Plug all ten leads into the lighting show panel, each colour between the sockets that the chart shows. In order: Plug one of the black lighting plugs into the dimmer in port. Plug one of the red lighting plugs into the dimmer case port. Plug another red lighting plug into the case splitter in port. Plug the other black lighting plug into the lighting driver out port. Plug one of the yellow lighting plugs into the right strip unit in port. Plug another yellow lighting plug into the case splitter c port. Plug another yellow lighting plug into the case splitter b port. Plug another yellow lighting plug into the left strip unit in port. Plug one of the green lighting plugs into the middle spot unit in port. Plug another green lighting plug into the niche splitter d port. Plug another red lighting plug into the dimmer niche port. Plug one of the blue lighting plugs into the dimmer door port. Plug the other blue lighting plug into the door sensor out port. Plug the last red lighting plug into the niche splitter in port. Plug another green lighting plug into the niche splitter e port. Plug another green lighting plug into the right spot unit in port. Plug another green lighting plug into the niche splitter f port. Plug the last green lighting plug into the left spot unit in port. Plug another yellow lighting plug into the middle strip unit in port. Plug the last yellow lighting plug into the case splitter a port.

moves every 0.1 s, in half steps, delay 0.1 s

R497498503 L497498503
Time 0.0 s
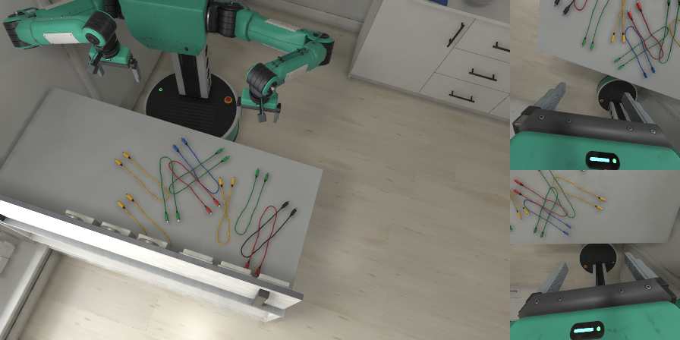C567 R403769442501600500401501513110e327755475 L516788418500600500401500513110e570773484

R497496503 L497494503
R498486504e502490499 L498486501e497488497
R498474504e502476499 L500472503e499474498
R498464504e500466497 L498462504e497464497
R498456504e503462497 L498454504e496458495
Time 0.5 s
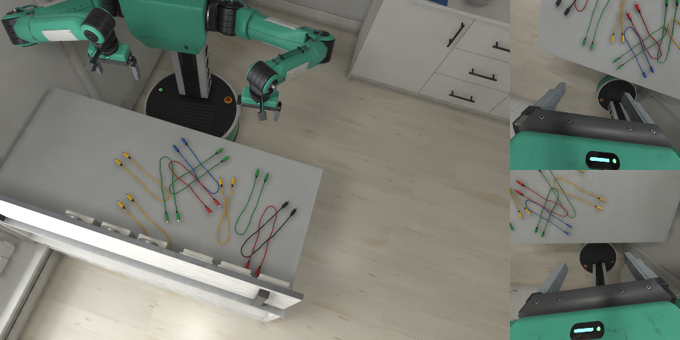C567 R403764442500600500401500513110e327750475 L516783418500600500401500513110e570768484

R498448501e506458498 L497448503e495456494
R498448501e504456499 L497448503e495456494
R497456503e502460499 L497454503e497458497
R498458504e502462499 L498456504e497458497
R498462504e500464497 L498460504e497462497
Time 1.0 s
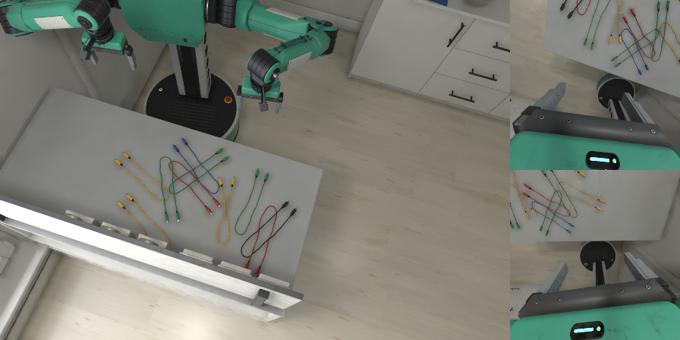C567 R403751442500600500401500513110e327738476 L516770418500600500401500513110e569756484

R497460503e500462497 L497458503e497460497
R497456503e500460497 L498456501e497458497
R497456503e502460499 L497456503e497458497
R498458504e503462497 L498456504e497460497
R498458504e503462497 L498456504e497460497
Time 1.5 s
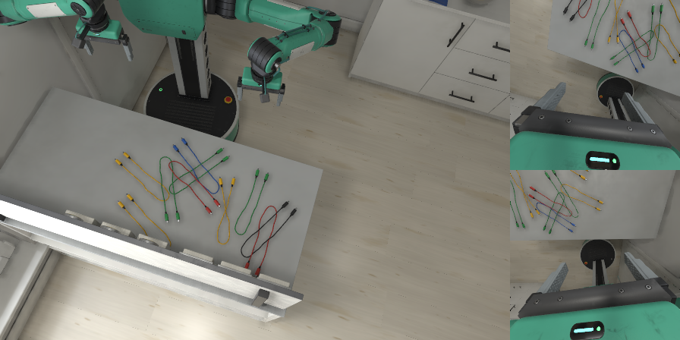C567 R403740442500600500401500513110e327727476 L516759418500600500401500513110e569745484

R498460504e502462499 L497458503e497460497
R497462503e500464497 L497462503e497462497
R497458503e500462497 L497458503e497460497
R497456503e503460497 L498456504e497458497
R498458504e502462499 L498456504e497460497
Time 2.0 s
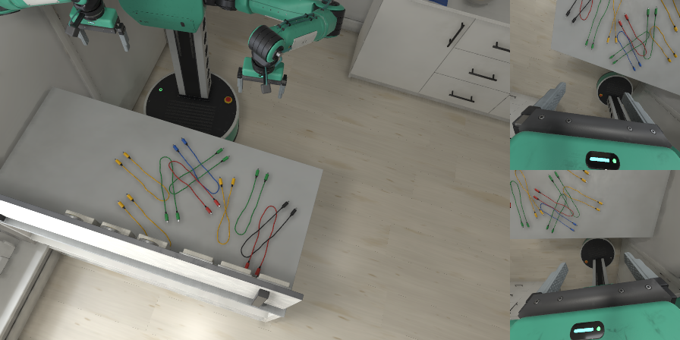C567 R403729442500600500401500513110e327716476 L516748418500600500401500513110e569734484

R498466504e500466497 L498464504e500464497
R498478504e497474497 L498476501e500470497
R497490503
L497496503
hold
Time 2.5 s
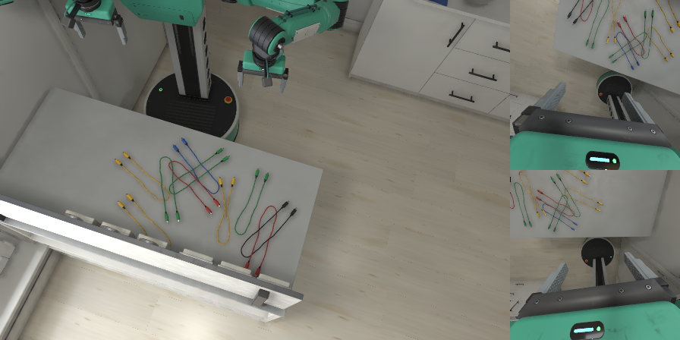C567 R403724442500600500401500513110e326711475 L516744418500600500401500513110e570728484

hold
hold
hold
B501504499
B503511498
B505519496
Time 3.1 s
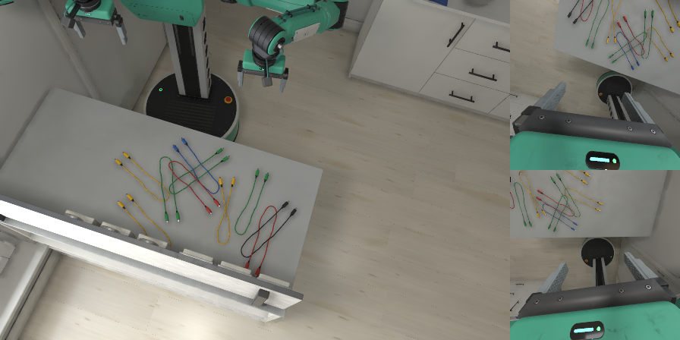C567 R403724442501600500401501513110e328710475 L516743418500600499401500513110e571728483

B508527495
B510534493
B512541492
R501498502 B514548490
B516553489
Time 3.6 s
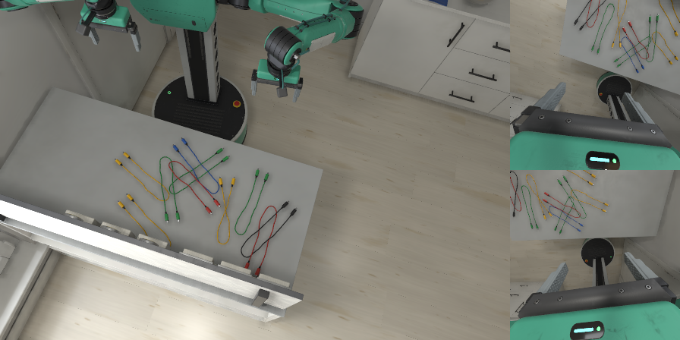C567 R418724435501600500401501516110e345711469 L530743408500600500401500516110e587728471

B517559488
B518562488
B519565487
B519566487
B520568487
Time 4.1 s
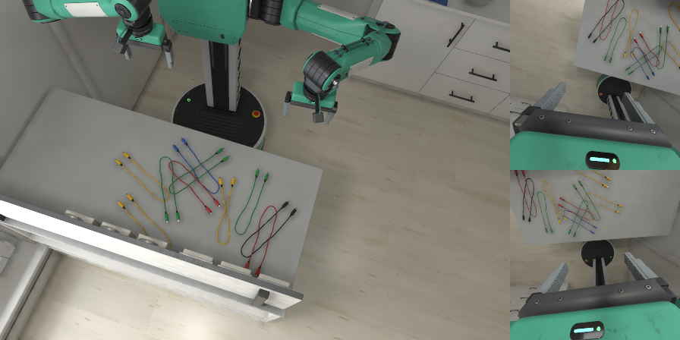C567 R443724421500600500402500520110e372711459 L554743389500600500402500520110e615728448

B520567487
B519566486
B518564487
B518562488
B517557489
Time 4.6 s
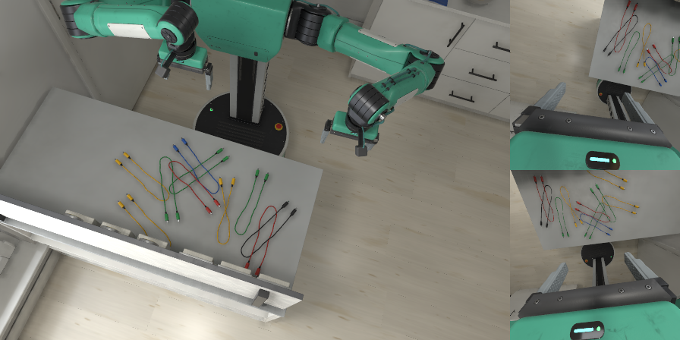C567 R470724405500600500403500525110e400711447 L579743368500600500403500525110e643728424

B515551490
B514547491
B512540492
B509533493
B507525495
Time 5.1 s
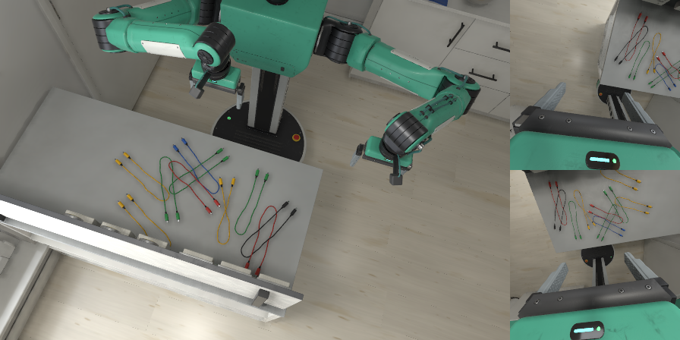C567 R489724393500600500404500529110e419711438 L596743351500600500404500529110e660728407

B505517496
B503508498
hold
hold
hold
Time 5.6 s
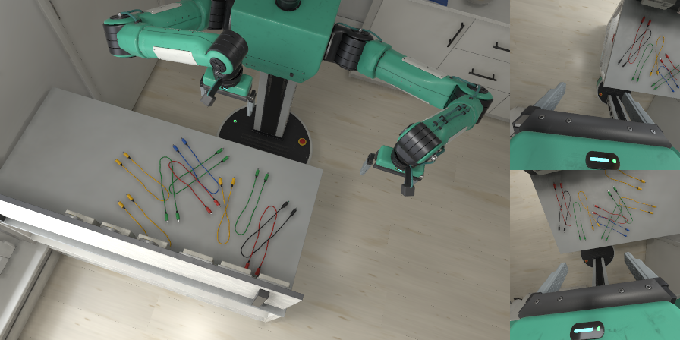C567 R492724390500600500404500530110e422711436 L599743348500600500404500529110e663728404

hold
hold
hold
hold
hold
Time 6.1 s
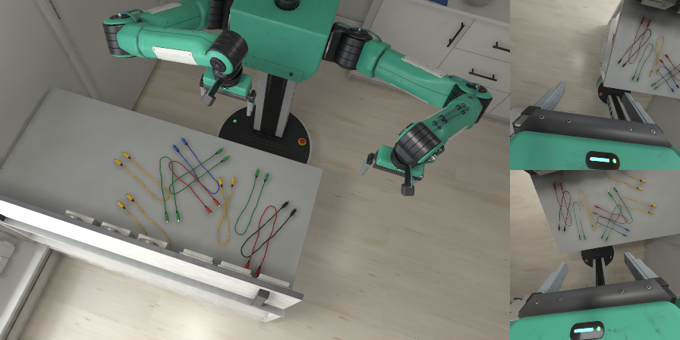C567 R493724390500600500404500530110e423710435 L600743347500600500404500529110e663728404

hold
hold
hold
R505500503500498497500
R512504505502496493500
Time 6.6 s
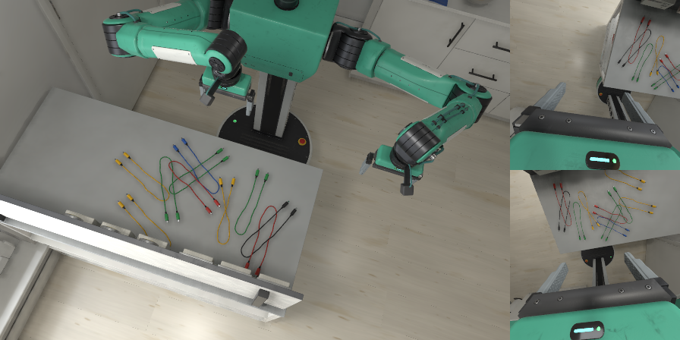C567 R493724390501600500404501529110e423711435 L600743348500600500404500529110e663728404

R519508507502496487500e499508496
R529508506504494480500e497508497
R539508508506492476500e498512494
R549510510507490472500e499514493
R556508512508490466500e498520491
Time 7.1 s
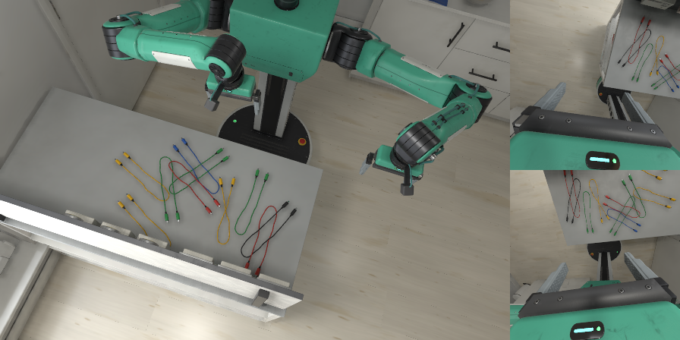C567 R501726391517599504404515524110e422713434 L599743348500600500404500529110e663728404

R564502515510490460500e495524491
R570496519511492455500e494526490
R573490519513494451500e494528490
R575480519515494447500e494532490
R575468519518498442500e494534490
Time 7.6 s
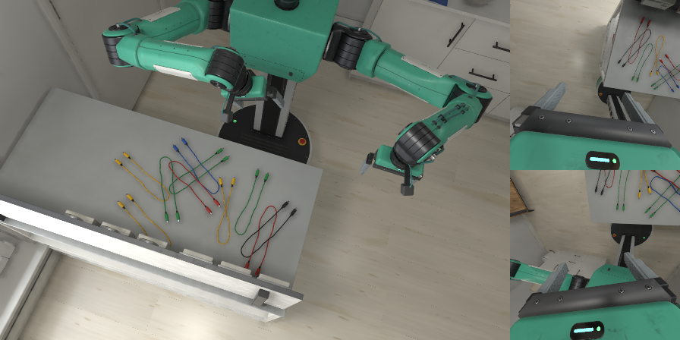C567 R520726394553583517415549520110e421719432 L600743348500600500404500529110e663728404

R574456515521502439500e494534490
R568444507522506438500e494536490
R561432500525512435500e492542488
R549424486530516434500e492546488
R535422470534522436500e494546490
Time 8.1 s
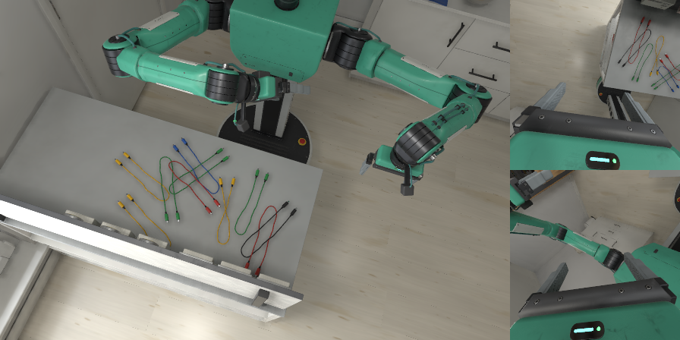C567 R539712395589537526455581538110e419728430 L600743348500600500404500529110e663728404

R520426453538528437500e492548491
R507430435542532439500e493546492
R491442417546538443500e493550492
R479464401551542449500e492554494
R467488390555542457500e495550494
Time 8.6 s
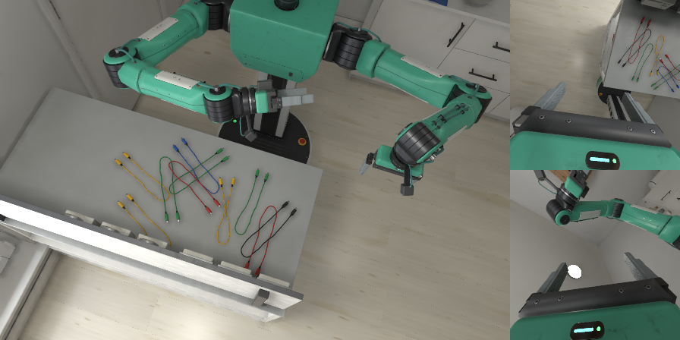C567 R542695378598479500515568572110e416740428 L600743348500600500404500529110e663728404

R458516383562544464500e496550495
R451546381566546472500e493554498
R446576387567546479500e496552498
R445606399570544486500e499550498
R449632415574540493500e497546500
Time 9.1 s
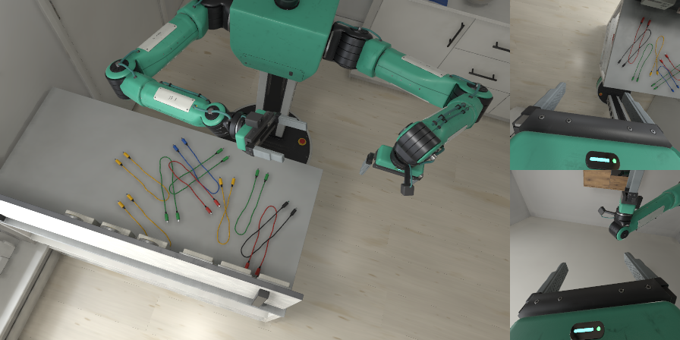C567 R530706346579470446559512580110e415753428 L600743348500600500404500529110e664728404

R456654432579534499500e500546500
R463678442585530500500e510546494
R471702446594528497500e528550483
R485724449606530490500e546552473
R504742462613532483500e569560463
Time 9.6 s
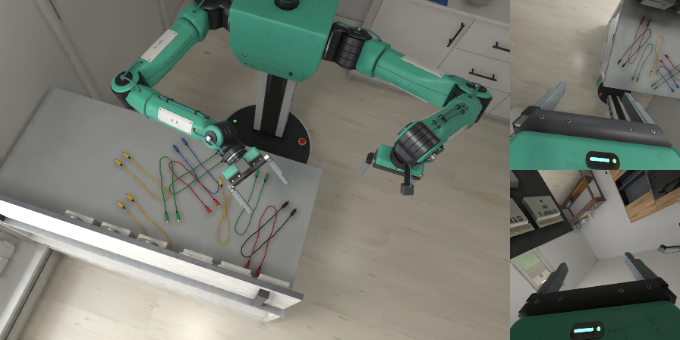C567 R521747329560518422577462551110e417763427 L600743348500600500404500529110e664728404

R519732488612532482500e577560464
R527712522607530486500
R532688549601526488500
R537658566591524492500
R539634578585520494500
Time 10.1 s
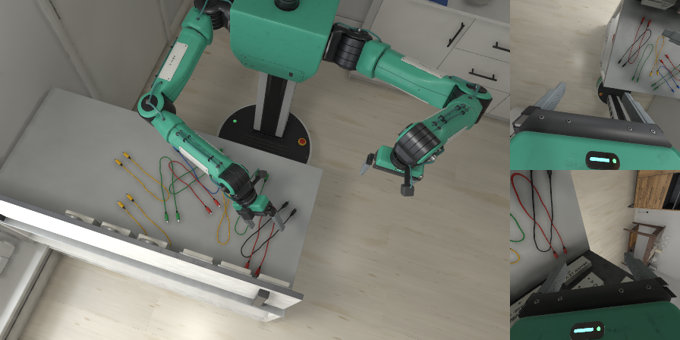C567 R526808329550576459572437471110e436779419 L600743347500600500404500529110e663728404

R539606580577516496500
R539586580571512496500
R538568576562510498500e560528492
R531548569554508501500e551520495
R526534560545504500500e547518499
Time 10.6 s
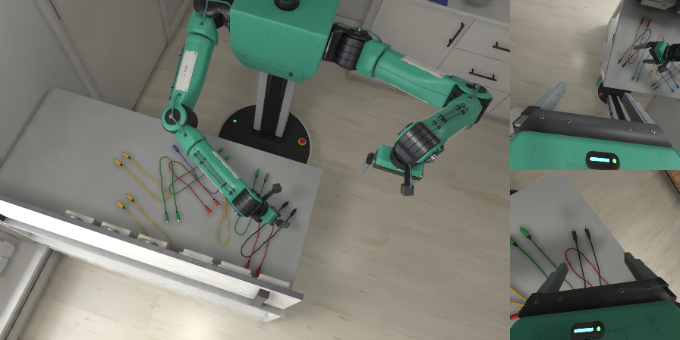C567 R537837349551585512562473427110e452790417 L600743348500600500404500529110e663728404

R522526552537502499500e541516498
R517516541528502499500
R511510530521502500500
R506504519511500501500
R502500511506500500500
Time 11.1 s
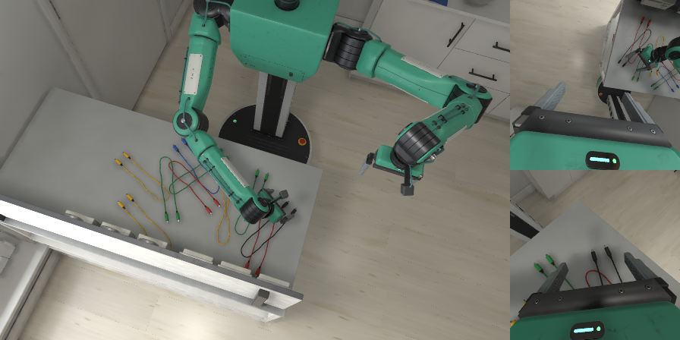C567 R543844362551577538560499420110e461795417 L600743348500600500404500529110e663728404

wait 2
R498498501
hold
R500502503500500500460
R504514507499498498460
R511530512499494498460
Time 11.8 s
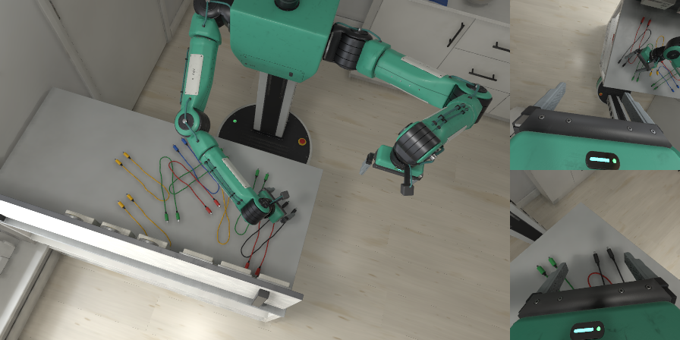C567 R544844362551576539560500420110e461795417 L600743348500600500404500529110e663728404

R515542517498492501460
R516548515498490501460
R512548514500492500500
R509544511500494500500
R502536506
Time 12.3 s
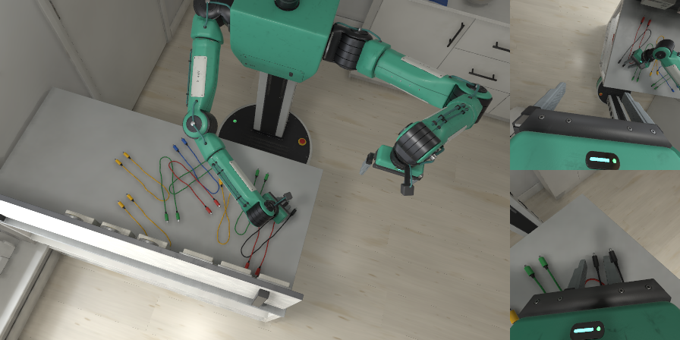C567 R547857365548576543566500425030e470800419 L600743348500600500404500529110e663728404

R501522504
R498510504
hold
hold
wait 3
R497496505
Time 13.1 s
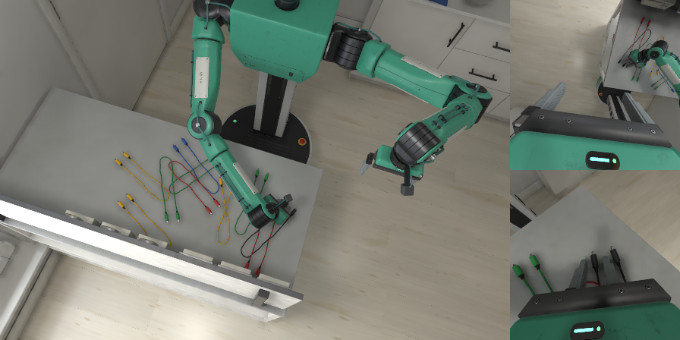C567 R548862366548577543566500425030e471802419 L600743348500600500404500529110e663728404

R497494505
hold
hold
hold
R500500503
R500504503
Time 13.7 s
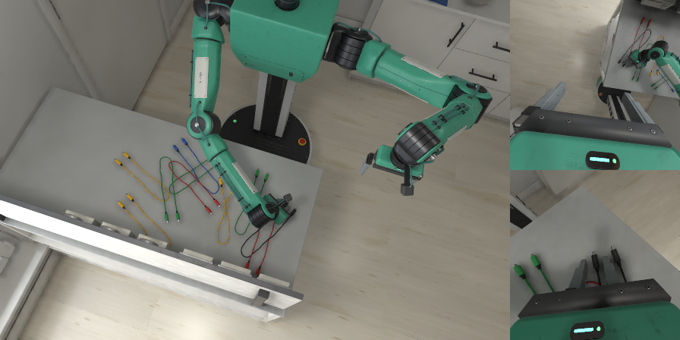C567 R548861366548577543566500425030e471802419 L600743348500600500404500529110e663728404

R500508503499500498500
R497508503
R497506503
R500506503
R500506503
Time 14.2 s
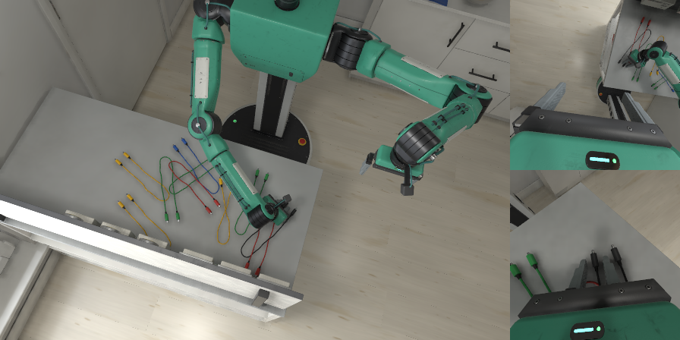C567 R548864366548577542566499425030e472803420 L600743348500600500404500529110e663728404

R498506504
R498498504
hold
hold
hold
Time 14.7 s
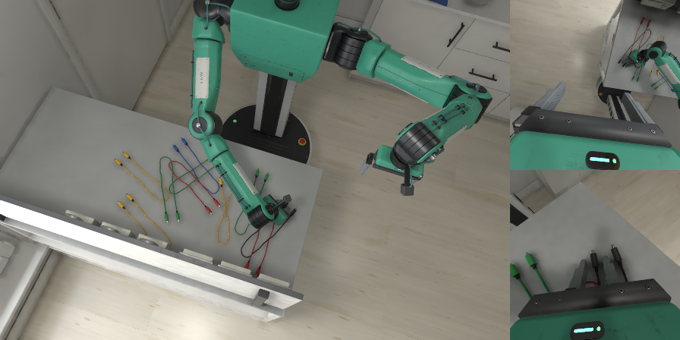C567 R548864366548577542566500425030e472803420 L600743348500600500404500529110e663728404

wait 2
R498498501
R498498501501500502470
hold
R500500503
hold
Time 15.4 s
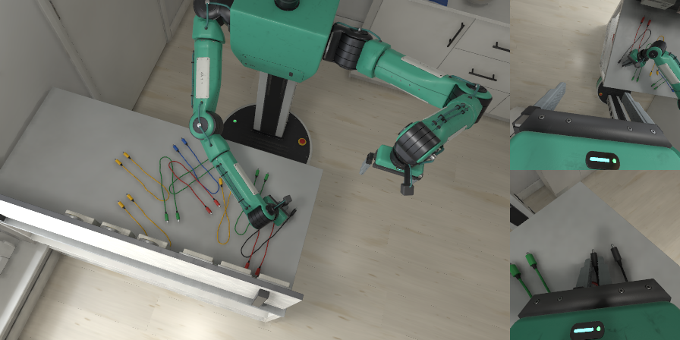C567 R548864366548577543566501425012e473802420 L600743348500600500404500529110e663728404

hold
hold
hold
R497478503500502500500
R491458502500508500500
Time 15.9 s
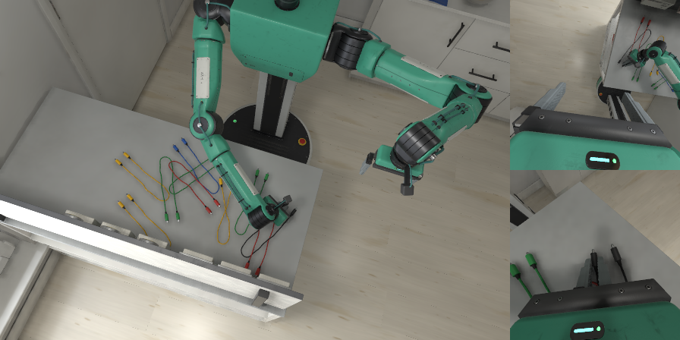C567 R548863366548577543566501425011e472802420 L600743348500600500404500529110e663728404

R476446500500524500500
R460446498500542500500
R449448494500556497500
R442454492500564497500e387510538
R440460492500566497500e394506543
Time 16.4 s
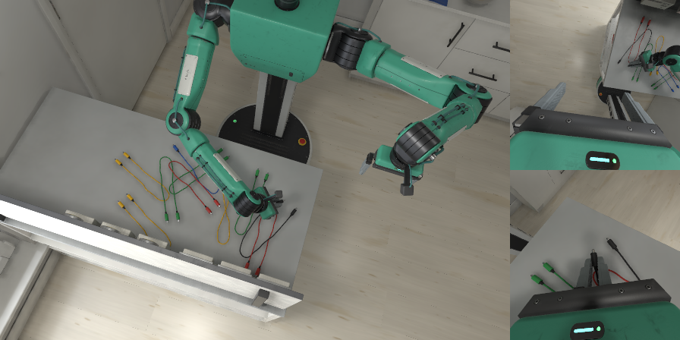C567 R537850364561577519530500405011e445804426 L599743348500600500404500529110e663728404

R441464491502566499500e408502544
R441468488502566499500
R440470483500566500500
R439476479500566500500
R438482472500566500500
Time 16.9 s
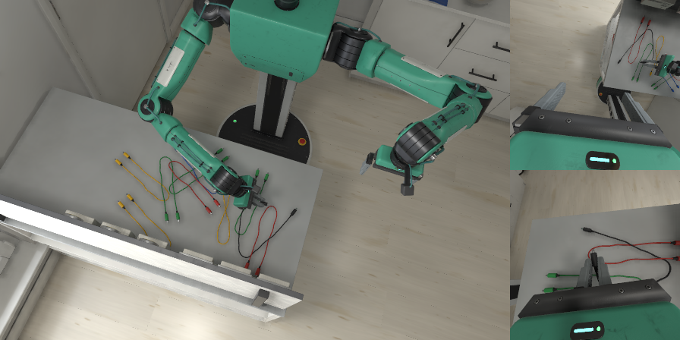C567 R521842359561577480469500405011e423804437 L600743348500600500404500529110e663728404

R437490468500568500500
R437496462500568500500
R438502456500566500500
R435506451500566500500
R434510446500568500500
